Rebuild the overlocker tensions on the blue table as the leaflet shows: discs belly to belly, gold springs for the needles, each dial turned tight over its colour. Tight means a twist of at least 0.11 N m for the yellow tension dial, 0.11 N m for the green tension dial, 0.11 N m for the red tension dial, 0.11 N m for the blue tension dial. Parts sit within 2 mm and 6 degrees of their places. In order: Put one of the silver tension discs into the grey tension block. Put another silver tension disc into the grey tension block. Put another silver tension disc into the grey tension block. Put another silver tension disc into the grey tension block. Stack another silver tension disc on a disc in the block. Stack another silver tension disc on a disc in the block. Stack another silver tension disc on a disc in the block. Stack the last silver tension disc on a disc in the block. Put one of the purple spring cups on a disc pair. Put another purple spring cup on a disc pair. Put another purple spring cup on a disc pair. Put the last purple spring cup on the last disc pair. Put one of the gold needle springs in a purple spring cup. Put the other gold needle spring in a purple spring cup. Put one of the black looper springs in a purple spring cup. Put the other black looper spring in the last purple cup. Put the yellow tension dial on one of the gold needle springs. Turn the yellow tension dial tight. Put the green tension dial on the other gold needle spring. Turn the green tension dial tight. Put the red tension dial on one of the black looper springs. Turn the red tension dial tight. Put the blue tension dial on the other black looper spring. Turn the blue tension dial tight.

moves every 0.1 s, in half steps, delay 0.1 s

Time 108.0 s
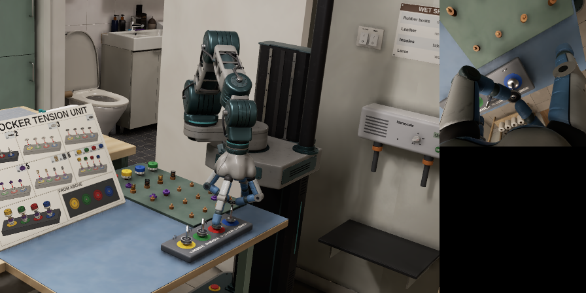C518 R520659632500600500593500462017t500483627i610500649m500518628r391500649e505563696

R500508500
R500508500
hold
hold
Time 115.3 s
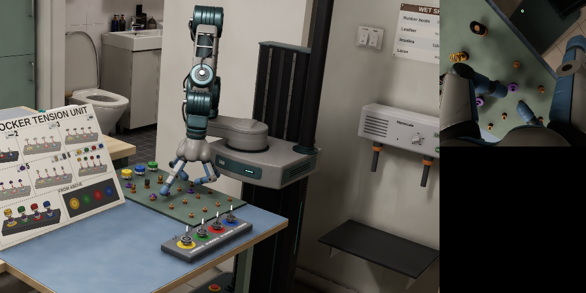C518 R492670687498600498577500437025t500477626i623500639m500521624r378500640e495551735

R500520500t500499501i501500499m500503503r498500498
R500514500t500499502
R500508500i502500498
hold
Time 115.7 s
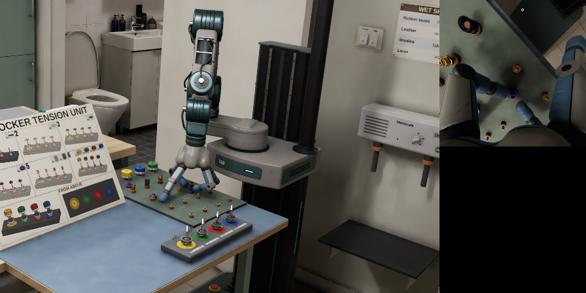C518 R492674687498600498577500437026t500477627i623500639m500522626r377500639e495552733

hold
hold
Rt500505500m500495501
hold
Rt500505500m500495500
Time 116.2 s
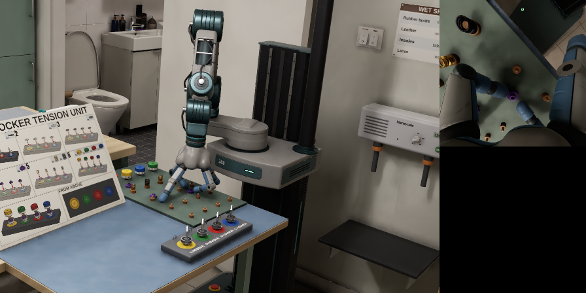C518 R492674687498600498577500437021t500480628i624500638m500520628r376500638e495552733

Rt500505500m500495500
Rt500505500m500495500
Rt500505500m500495500
Rt500505500m500495500
